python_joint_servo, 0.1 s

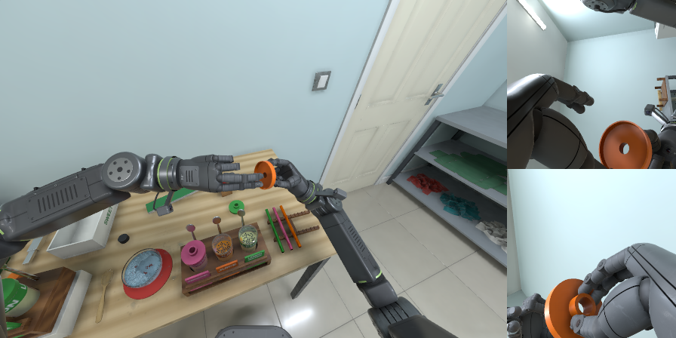R joints 13 21 -19 111 142 -48 -5, 411 -36 324, -48 79 38, 84 31 44, 17, tips 13 24 104, 20 54 105, 6 53 105, -9 36 47, -18 35 43. L joints 61 63 -58 135 144 -25 -110, 375 24 352, 49 -79 -37, 62 62 -48, 81, tips 13 8 104, 20 -87 105, 5 -87 106, -9 -34 55, -18 -33 50. Torso joints 774. Base. Head 0 43. Camera 136 1 600, 73 0 -68, 0 -100 0
right.servo_j([0.234, 0.372, -0.336, 1.934, 2.478, -0.833, -0.094])
right.gripper.move(0.017)
right.move_thumb(0.013, 0.024, 0.104)
right.move_index(0.020, 0.054, 0.105)
right.move_middle(0.006, 0.053, 0.105)
right.move_ring(-0.009, 0.036, 0.047)
right.move_little(-0.018, 0.035, 0.043)
left.servo_j([1.058, 1.099, -1.008, 2.351, 2.519, -0.437, -1.918])
left.gripper.move(0.081)
left.move_thumb(0.013, 0.008, 0.104)
left.move_index(0.020, -0.087, 0.105)
left.move_middle(0.005, -0.087, 0.106)
left.move_ring(-0.009, -0.034, 0.055)
left.move_little(-0.018, -0.033, 0.050)
torso.move(0.774)
base.move(0.000, 0.000, 0.000)
head.move(0.002, 0.750)

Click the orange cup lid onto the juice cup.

right.servo_j([0.235, 0.372, -0.336, 1.932, 2.479, -0.834, -0.094])
right.gripper.move(0.003)
right.move_thumb(0.014, 0.033, 0.102)
right.move_index(0.019, 0.049, 0.103)
right.move_middle(0.005, 0.049, 0.103)
right.move_ring(-0.009, 0.035, 0.047)
left.servo_j([0.982, 1.143, -0.900, 2.378, 2.534, -0.478, -1.902])
left.move_index(0.020, -0.086, 0.105)
left.move_ring(-0.009, -0.034, 0.054)
left.move_little(-0.017, -0.033, 0.050)
head.move(0.003, 0.750)
